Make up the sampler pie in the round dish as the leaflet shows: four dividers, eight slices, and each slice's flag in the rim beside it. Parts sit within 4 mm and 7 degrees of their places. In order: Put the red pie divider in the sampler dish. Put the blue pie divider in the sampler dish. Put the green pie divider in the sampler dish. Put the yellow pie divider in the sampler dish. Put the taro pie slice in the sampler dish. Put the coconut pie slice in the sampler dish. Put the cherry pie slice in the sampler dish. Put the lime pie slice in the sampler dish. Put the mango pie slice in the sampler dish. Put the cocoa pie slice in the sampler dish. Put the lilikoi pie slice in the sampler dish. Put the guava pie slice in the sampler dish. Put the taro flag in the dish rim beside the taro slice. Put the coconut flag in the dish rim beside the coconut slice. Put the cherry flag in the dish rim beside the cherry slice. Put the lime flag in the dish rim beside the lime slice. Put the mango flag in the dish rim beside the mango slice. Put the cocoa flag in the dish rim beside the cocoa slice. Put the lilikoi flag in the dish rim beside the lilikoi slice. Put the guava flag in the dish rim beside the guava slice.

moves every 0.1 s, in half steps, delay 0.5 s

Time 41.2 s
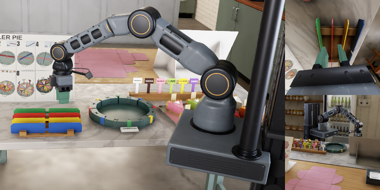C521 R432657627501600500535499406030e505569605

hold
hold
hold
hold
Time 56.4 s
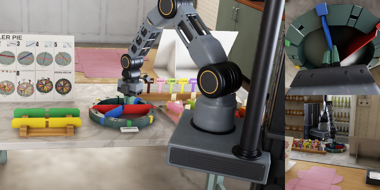C521 R496672667500600500585500447002e531556629

R500482500
R500468500
R497458498500502500500
R489456495500504500500
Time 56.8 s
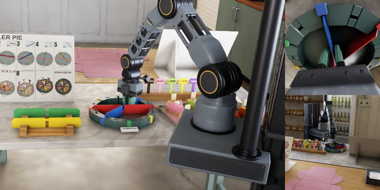C521 R496672667500600500585500447016e531556629

R466470487500510500500
R440488475500520500514
R410498462500528500500
R391500454500534500500
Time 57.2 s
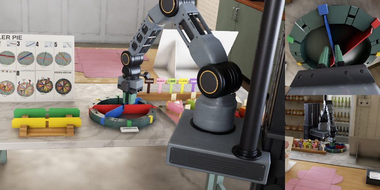C521 R496667667500600500585500447016e532554627

R382500450500538500500
R380500449500540500500
R378500448500540500500
R378502448500540500500
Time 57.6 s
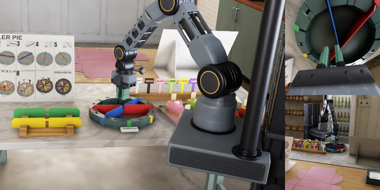C521 R487662663500600500578500438016e531552623

R379502451499540502500
R382500450501538503500
R391500454501534503500
R412500463500528500500
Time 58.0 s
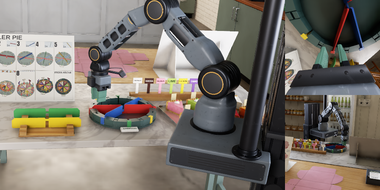C521 R462662653500600500558500418030e519559618

R443500477500520500500
R472500488499510502500
R489500498
hold
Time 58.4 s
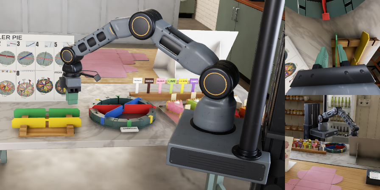C521 R439662644500600500535500406030e506572613

hold
hold
R500500500
hold
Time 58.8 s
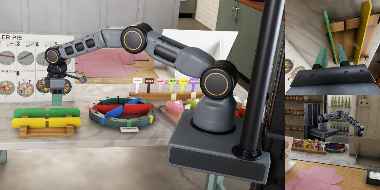C521 R425662638500600499520499402030e500584610

hold
R507506500
R513516502
R511534502
R503546502500500500484
R502542501
R500524500500500500470
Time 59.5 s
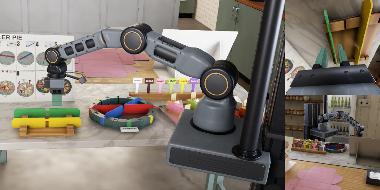C521 R425662638500600499521499402030e500584611

R500510500
hold
R500500500
R500498500
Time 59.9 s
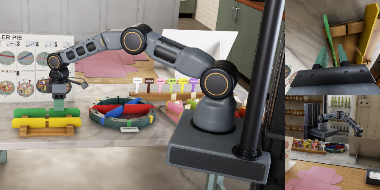C521 R427667638500600499521499402030e500586611

R500484500
R500466500
R502442501
R507430504500496500500
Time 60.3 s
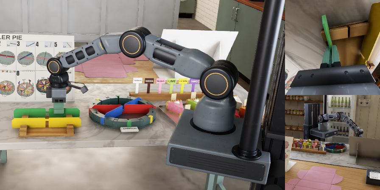C521 R427672638500600499521499402003e499588611

R526446515500480500500
R552474527500460500500
R582492543500440500500
R603496551500424500500
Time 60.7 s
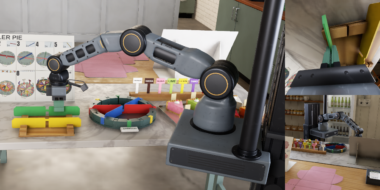C521 R427670638500600499521499402002e500585611

R617498559500414500500
R619500563499410497500
R619500563499410497500
R620500561501410498500
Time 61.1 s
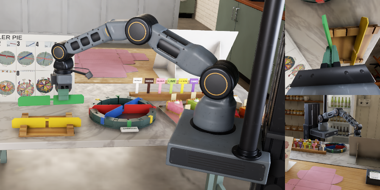C521 R433658641500600500535500406002e504574612

R614500556500414500500
R600500552500422500500
R576502541501442498500
R553504528501460498500
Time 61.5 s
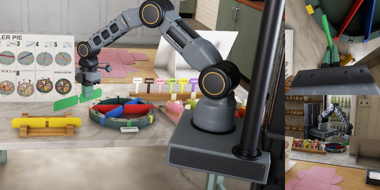C521 R457657653499600499582500443002e516561617

R527510513500478500500
R508516506500492500500
R502512501
hold
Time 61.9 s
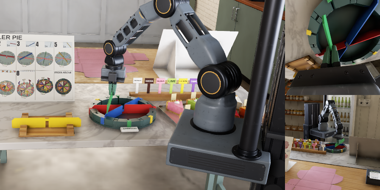C521 R481658665499600500600501502002e528553622

hold
hold
hold
hold
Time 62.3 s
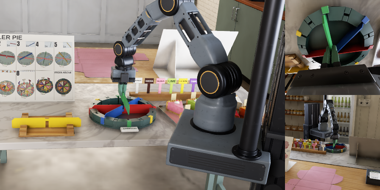C521 R488660669499600500598501522002e531553625

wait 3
R500502500
R500506500
R500514500
R500520500
R500528500
R500532500
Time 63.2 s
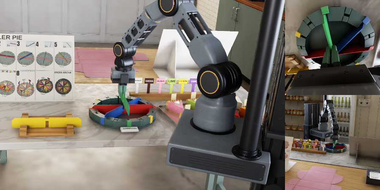C521 R488660669500600500598500522002e531553625

R500532500
R500530500
R500522500
R500514500
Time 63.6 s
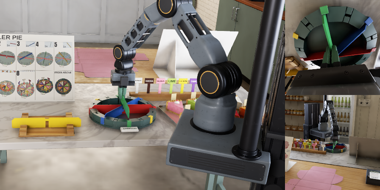C521 R488664669500600500598500522002e530554626

R500506500
hold
hold
R500502500500500500514
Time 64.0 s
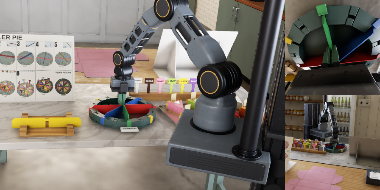C521 R488670669500600500598500522002e528558628

hold
hold
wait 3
R500496500
R500484500
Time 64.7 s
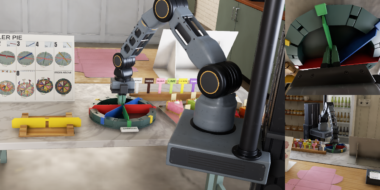C521 R488671669499600500598500522002e527559629

R498468499
R497456498500502500500
R491454492500508500500
R472470474500522500500
